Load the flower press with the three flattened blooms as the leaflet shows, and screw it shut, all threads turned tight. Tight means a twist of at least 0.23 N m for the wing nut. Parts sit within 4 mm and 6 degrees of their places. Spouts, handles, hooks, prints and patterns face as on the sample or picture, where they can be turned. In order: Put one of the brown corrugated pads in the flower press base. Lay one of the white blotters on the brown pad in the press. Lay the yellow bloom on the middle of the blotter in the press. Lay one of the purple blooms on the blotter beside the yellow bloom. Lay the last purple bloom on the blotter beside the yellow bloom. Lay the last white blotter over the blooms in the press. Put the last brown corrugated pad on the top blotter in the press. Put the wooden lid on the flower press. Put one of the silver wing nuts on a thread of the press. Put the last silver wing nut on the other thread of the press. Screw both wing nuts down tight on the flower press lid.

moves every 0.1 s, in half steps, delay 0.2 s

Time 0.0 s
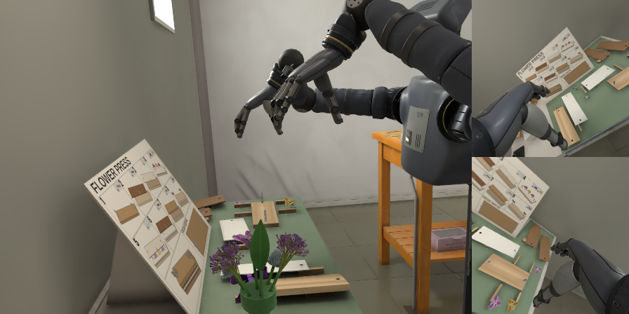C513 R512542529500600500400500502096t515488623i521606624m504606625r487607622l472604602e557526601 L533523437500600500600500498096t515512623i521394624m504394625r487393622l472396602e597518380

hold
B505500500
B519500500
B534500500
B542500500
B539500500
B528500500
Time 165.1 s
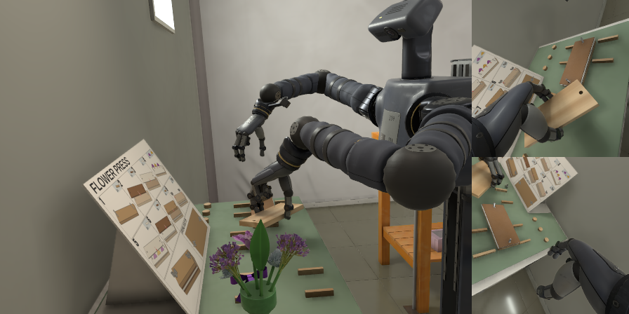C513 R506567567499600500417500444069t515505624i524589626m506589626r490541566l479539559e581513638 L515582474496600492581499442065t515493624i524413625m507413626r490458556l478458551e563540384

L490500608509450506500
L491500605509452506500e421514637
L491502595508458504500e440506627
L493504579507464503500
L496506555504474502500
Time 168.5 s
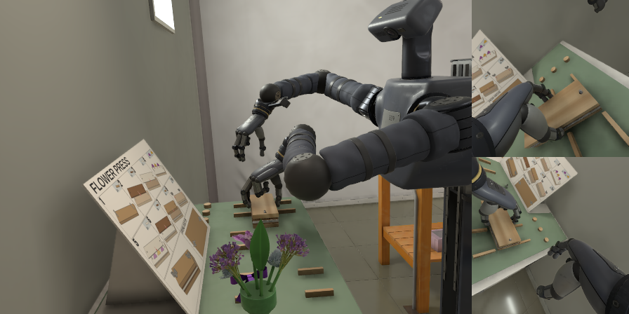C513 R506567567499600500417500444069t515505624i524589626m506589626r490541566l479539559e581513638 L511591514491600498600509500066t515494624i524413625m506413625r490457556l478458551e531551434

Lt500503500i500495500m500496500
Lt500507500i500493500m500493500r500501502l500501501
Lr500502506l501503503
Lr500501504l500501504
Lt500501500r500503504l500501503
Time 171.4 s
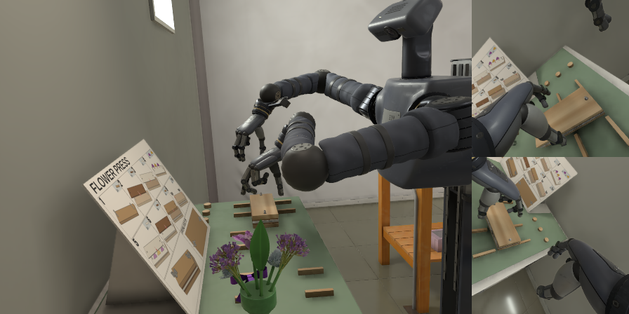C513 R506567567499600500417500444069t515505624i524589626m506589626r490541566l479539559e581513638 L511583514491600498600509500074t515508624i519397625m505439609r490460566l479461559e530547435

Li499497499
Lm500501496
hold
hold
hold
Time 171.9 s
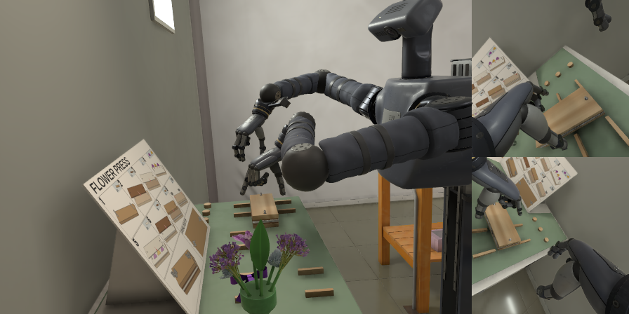C513 R506567567499600500417500444069t515505624i524589626m506589626r490541566l479539559e581513638 L511583514491600498600509500071t515512623i515395624m506456575r490460566l479461559e530547435

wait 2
L499498496500502500500
L499494488500506500500t500490502i500504501
L498492475499516498500t500482502i500511502
L498494461498524497500i500511501
L496496447498532497500t500487500i500513500
L494498437498538497500t500489500i500511500
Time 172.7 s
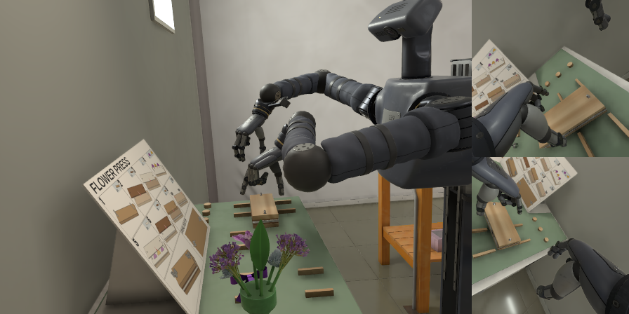C513 R506567567499600500417500444069t515505624i524589626m506589626r490541566l479539559e581513638 L510582512492600498600508494061t515504624i515399625m506457574r490460566l479461559e531546430

L495500431499542496500t500487500i500512500
L495500431499542496500t500486500i500513500e559488398
L495500431499542498500i500512500
L495500431498542497500t500491500i500512500
L495500431499542496500t500502500i500502500
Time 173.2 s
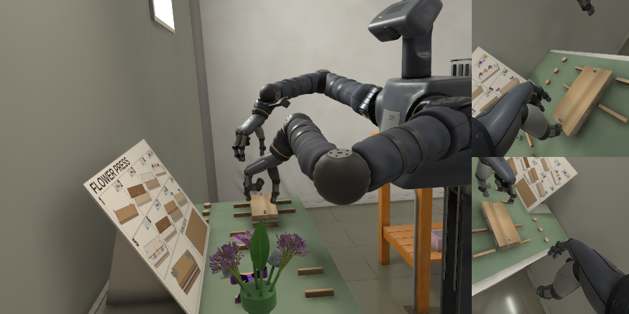C513 R506567567499600500417500444069t515505624i524589626m506589626r490541566l479539559e581513638 L509581495495600499591504460030t515483625i515419625m506457574r490460566l479461559e543544405

L493500432499542496500t500497499i500505499m500500499r500499499l500500499
L493500432499544496500t500498500i500504500m500500501r500499500l500500501
L493500432501544497500t500497500i500504500m500500501l500500501
R500500500 L494502434499542498500t501493499i501507499m500500499r500500499l500500499
L495504438499540498500t500498500i500502500m500499500r500500501l500500499
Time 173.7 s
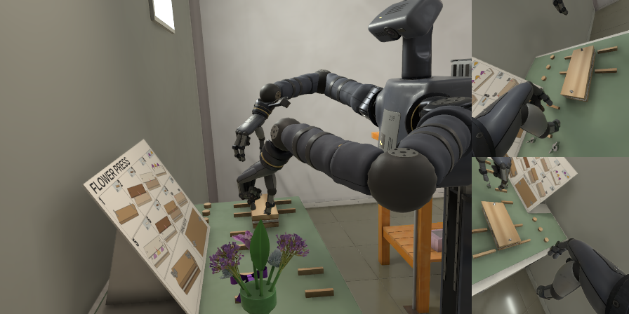C513 R506567567499600500417500444069t515505624i524589626m506589626r490541566l479539559e582513638 L508581476498600500568501427018t515476624i515430625m506457574r490460565l479461559e560542386

L496514447501534497500t500497499i500503499r500501500
L498522461501526497500t500501501i499499501m500500501r500500501l500500501
L499526477499516498500t500497499i500503499l501500500
L499526488t500492498i500507498m500500497r500500497l500499498
L501520497500502500500t500501500i499500500m500500501r499500500l500500501
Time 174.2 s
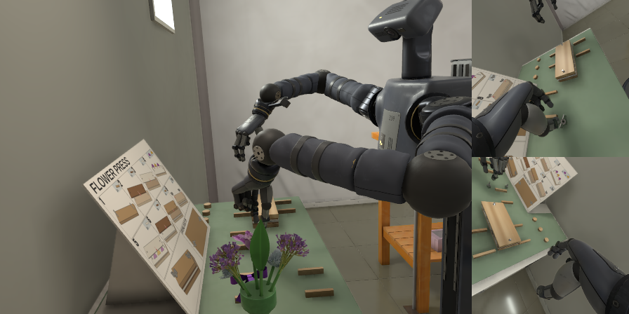C513 R506567567499600500417500444069t515505624i524589626m506589626r490541566l479539559e581513638 L506584461500600501540501409012t515472624i516434625m506456574r490460566l479461559e569542381

L500510500i499497501m500500501r500500501l500500501
L500504500m500500502r500500502
hold
hold
hold
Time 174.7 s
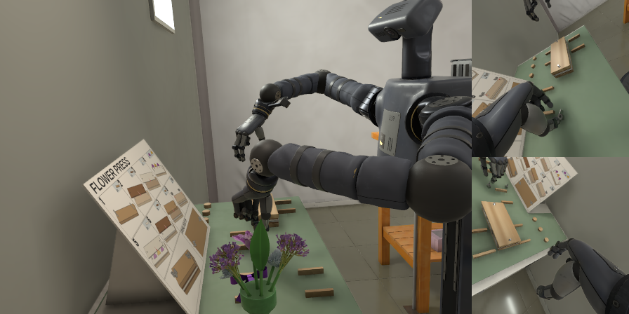C513 R506567567499600500417500444069t515505624i524589626m506589626r490541566l479539559e581513638 L506588459500600501537501407012t515472624i515434625m506457574r490460566l479461560e569544380

hold
L500506500e498496501
L501514497498500501500e500496500
L499522496
L499526496
L501526497
L501524497
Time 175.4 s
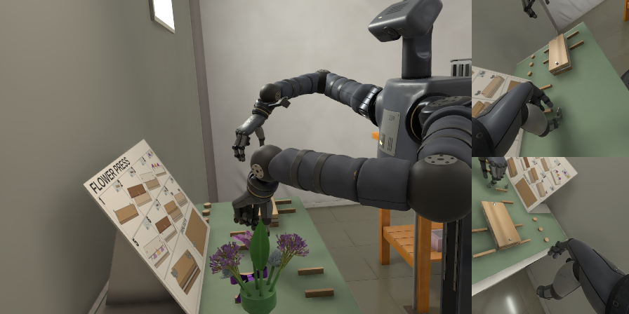C513 R506567567499600500417500444069t515505624i524589626m506589626r490541566l479539559e581513638 L506592459500600500537500407013t515473624i515433625m506457574r490460566l479461560e569544380

L500520500
L500518500
L500512500
hold
L500504500t500496500i500503500
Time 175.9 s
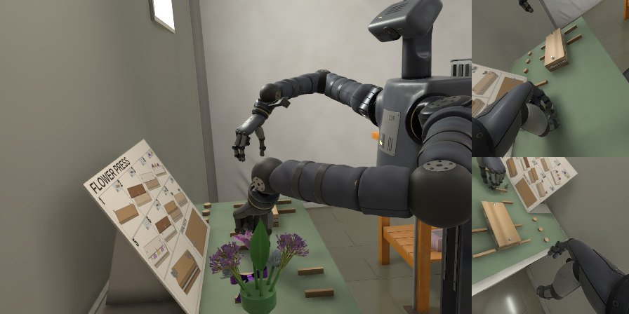C513 R506567567499600500417500444069t515505624i524589626m506589626r490541566l479539559e581513638 L506598458500600500537500407013t515473624i515434625m506457574r490460566l479461560e570546380

Lt500495500i500504500
hold
Lt500494500i501505500
Lt500496500i501505500
Lt500496500i501506500
Lt500496500i501507500
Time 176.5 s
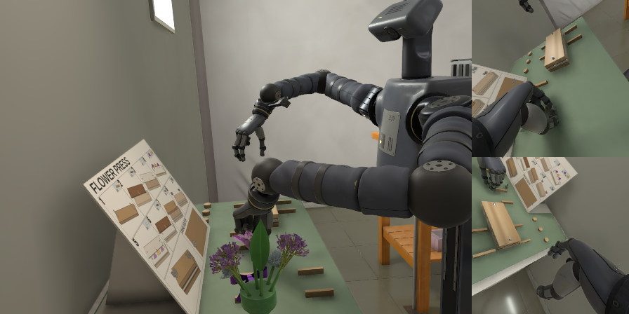C513 R506567567499600500417500444069t515505624i524589626m506589626r490541566l479539559e581513638 L506598459499600500537500407008t515469624i515435626m506457574r490460566l479461560e570546381

Lt500496500i501508499
L502506496t500498500i501509499
Lt500497499i501508498m500500499r500500499l500500499
Lt500495498i501510497m500500497r500500497l500500497
Lt500494498
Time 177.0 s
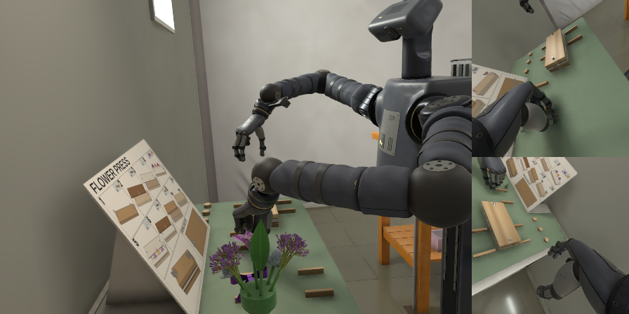C513 R506567567499600500417500444069t515505624i524589626m506589626r490541566l479539559e581513638 L506597459499600500537501407003t515465625i515437627m506456574r490460566l479461560e570546381

Lt501492498i502511497m500500497r500500497
Lm500500497r500500497l501499498
Lm500500497r500500497l501499498
hold
Lm500500497r500499498l500499498
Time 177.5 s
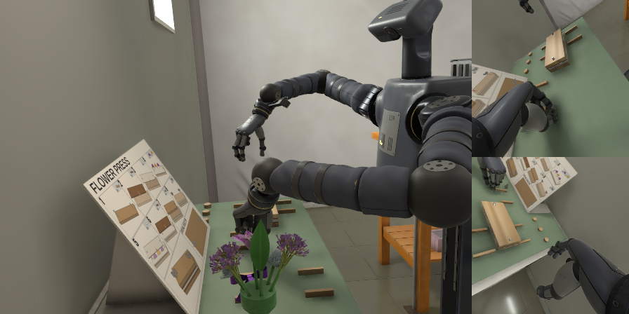C513 R506567567499600500417500444069t515505624i524589626m506589626r490541566l479539559e581513638 L506597459499600500537501407001t515464624i515439627m506456571r490460562l479461557e570546381

L502502496
L502494496
L501482497
L500466500t501494499i501508498
L501456502
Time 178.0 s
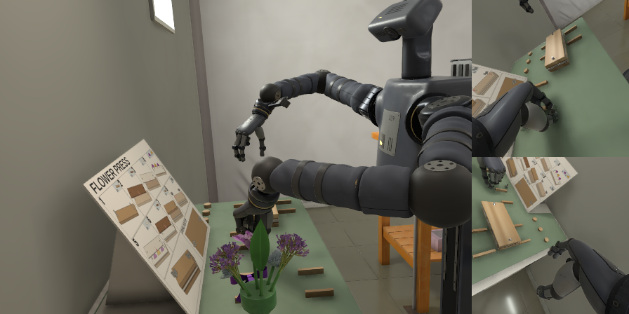C513 R506567567499600500417500444069t515505624i524589626m506589626r490541566l479539559e581513638 L506597458500600500538500407002t515464625i516440627m506456567r490459560l479459554e570546380

L501454502t501494498m500500501l500501501
L500464500r499500501
L500476500
L500486500
hold
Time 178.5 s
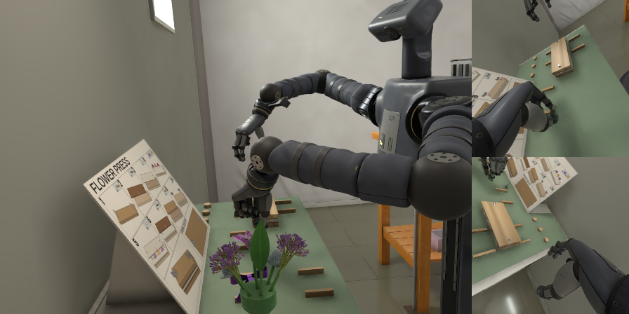C513 R506567567499600500417500444069t515505624i524589626m506589626r490541566l479539559e581513638 L506586458500600500538500407002t515465625i516440627m507456568r490459560l478460555e570543380

hold
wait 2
L500498507
L501494516500496500500
L503490537500492500500
L505490557500488500500e471494517
